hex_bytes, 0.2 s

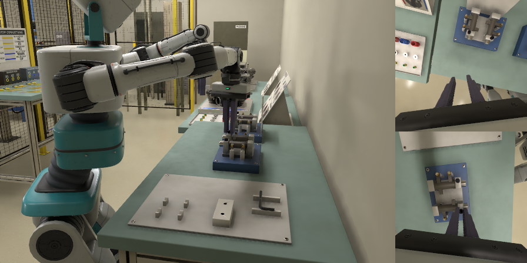R 115 334 1179, 0 100 1, -90 -1 44, 12. L 18 254 1520, 0 100 0, 17 0 -99, 34. Base. Camera 1282, 0 28 96, 100 0 0

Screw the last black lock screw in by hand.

80080180080D7F4D78FFF800800800800800800BBB800800800
